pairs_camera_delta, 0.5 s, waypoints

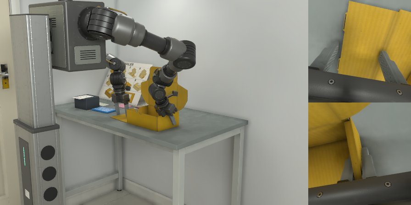R 95 102 1892, 39 75 54, 69 15 -71, 9. L -184 64 2123, 12 96 25, 69 10 -72, 76. Base. Camera 525, 0 -98 -21

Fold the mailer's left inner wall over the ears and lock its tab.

R: position x=+2 y=+8 z=+3 rotation rx=+0.3 ry=+0.1 rz=-0.5 grip=-2 | L: position x=+8 y=+3 z=-6 rotation rx=-0.6 ry=+0.0 rz=+0.1 | base forward=+0 left=+0 turn_left=+0.0
